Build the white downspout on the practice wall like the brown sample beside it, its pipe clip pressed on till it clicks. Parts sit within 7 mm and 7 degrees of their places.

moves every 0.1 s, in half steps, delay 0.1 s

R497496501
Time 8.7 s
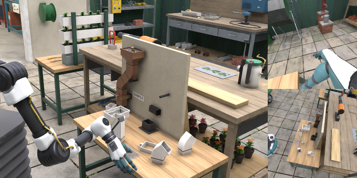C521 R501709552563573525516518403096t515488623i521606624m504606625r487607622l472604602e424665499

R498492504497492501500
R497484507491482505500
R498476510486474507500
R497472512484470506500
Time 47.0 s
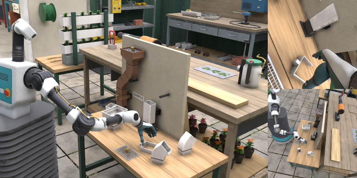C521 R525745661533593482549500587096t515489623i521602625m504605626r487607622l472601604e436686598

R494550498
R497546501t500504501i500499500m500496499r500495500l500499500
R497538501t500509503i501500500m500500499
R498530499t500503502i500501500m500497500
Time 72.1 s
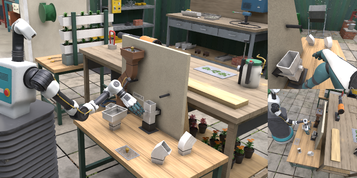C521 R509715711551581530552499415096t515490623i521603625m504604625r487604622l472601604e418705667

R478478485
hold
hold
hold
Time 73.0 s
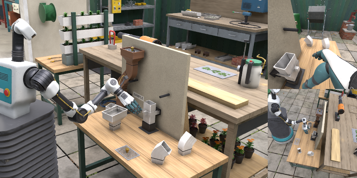C521 R506712709551581530552499415096t515490623i521603625m504604625r487604622l472601604e416707664

B494486503
B493482504
B491479506
B490476506
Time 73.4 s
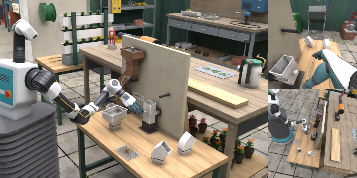C521 R510712704550581531553499415096t515490623i521603625m504604625r487604622l472601604e420707660

B489472507
B488469507
B486466508
B485464509
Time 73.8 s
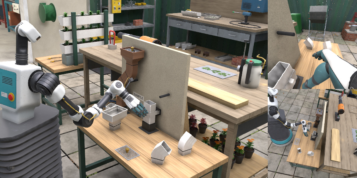C521 R516712698549581532555499416096t515490623i521603625m504604625r487604622l472601604e427707652

B484461510
B483458511
B483457511
B482455511
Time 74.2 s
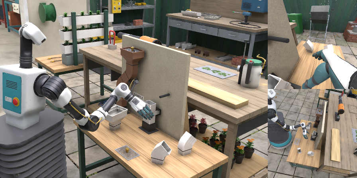C521 R525712688548581533558499418096t515490623i521603625m504604625r487604622l472601604e437707640

B481452512
B481451513
B481450513
B480449512
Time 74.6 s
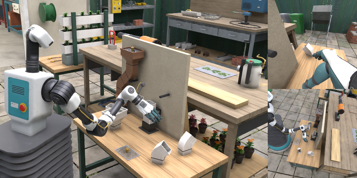C521 R537712677547581535560499420096t515490623i521603625m504604625r487604622l472601604e450707626

B479449512
B479449513
B480449513
B480449513
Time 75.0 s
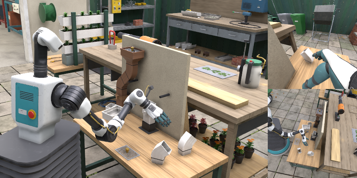C521 R549712666546581537563499423096t515490623i521603625m504604625r487604622l472601604e464707612

B480450513
B480450513
B481451512
B481453511
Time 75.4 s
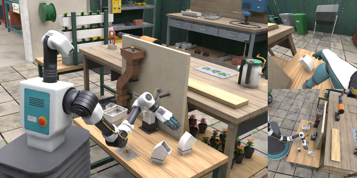C521 R562712656544581539566499425096t515490623i521603625m504604625r487604622l472601604e479707598

B482455511
B483458511
B484460510
B485462509
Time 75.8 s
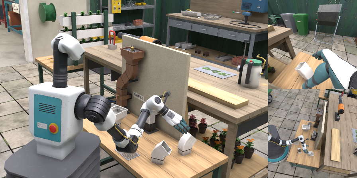C521 R574712647543581540569499427096t515490623i521603625m504604625r487604622l472601604e493707586

B486464509
B487467509
B488470508
B489474506
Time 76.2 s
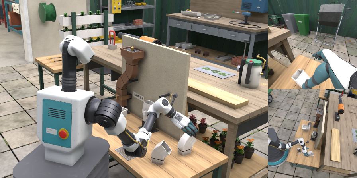C521 R583712640542581541571499429096t515490623i521603625m504604625r487604622l472601604e505707577

B490477505
B492480505
B494484505
B495488503
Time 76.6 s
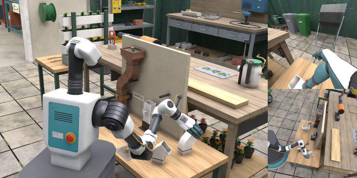C521 R589712636541581542572499430096t515490623i521603625m504604625r487604622l472601604e512707571

B496492502
B498495501
hold
hold
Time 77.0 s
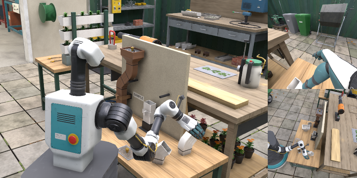C521 R591712634541581542572499431096t515490623i521603625m504604625r487604622l472601604e515707569

hold
hold
hold
R499496502494486498500t500508501i500491500m500490500r500490500l500495502
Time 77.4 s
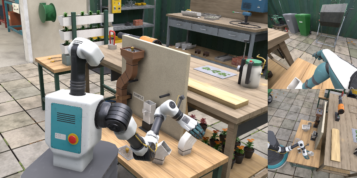C521 R591712634541581542572499431096t515490623i521603625m504604625r487604622l472601604e516707569

R501496509491472496500i500489500m500488500r500489500
R500496511486462496500t500507501i500494500r500495500l500495502
R500496511487460495500t500505500i500498500r500497500
R500496511485460494500t500502500m500500499r500498500
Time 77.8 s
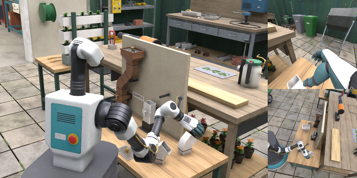C521 R592712636535583544584494445081t515498625i521594626m504593625r488596622l473592608e516708566

R500496511485460494500t500504501i500496500m500499500
R497494512485462494500t500501500i500501500
R497496512488462493500t500505500i500499500m500498500
R497498512486462492500t500499500m500499500
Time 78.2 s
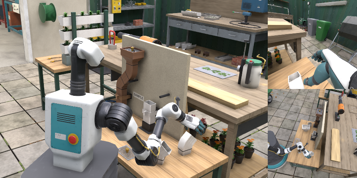C521 R591712639527586543594486470076t515501625i521592626m504592625r488593622l473591609e518709562

R496496509486462492500t500502500i500497500
R495496511486462492500t500498499i500501499m500501500
R495496511488462493500
R495498511489460491500i500502500
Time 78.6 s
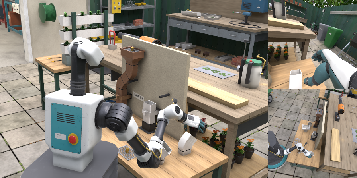C521 R591712641521589541598480494073t515503625i521591626m504591625r488593622l473591609e521710558

R494498510487460490500m500501500
R494498510487462490500
R494498510487462490500
R494498510489462491500
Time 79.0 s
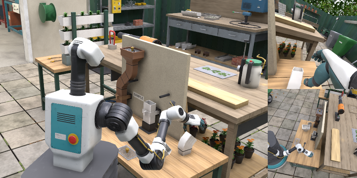C521 R590713643516591538594475522077t515501624i521593626m504592625r488593622l473591609e524710555

R492498510489462489500
R492498510489462489500
R492498510488462488500
R492500510488462488500
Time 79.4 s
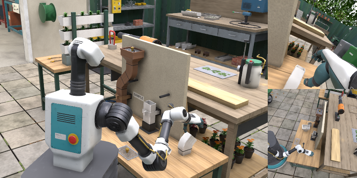C521 R589714645513593534582471550077t515501624i521593626m504592625r488593622l473591609e527709552

R490500509490462487500
R490500509490462487500
R489502506490462487500
R491502507490462487500
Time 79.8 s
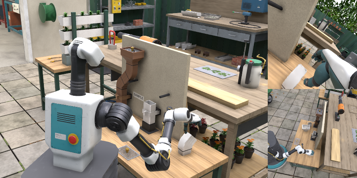C521 R587714647513595530563469571077t515501624i521593626m504592625r488593622l473591609e530707550

R489502506492462488500
R489502506493462486500
R490502504493460486500
R490504504493460486500
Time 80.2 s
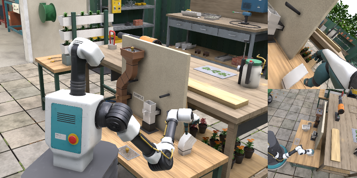C521 R586716648513595528543469585077t515501624i521593626m504592625r488593622l473591609e534705548

R490502504493462486500
R488502504493462486500
R488502502495462485500
R489504500495462485500
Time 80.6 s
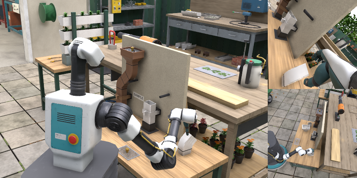C521 R584717649516595527513471595077t515501624i521593626m504592625r488593622l473591609e537703547

R487506499495462485500
R487504499495462485500
R489504500497460486500
R490504498499460487500
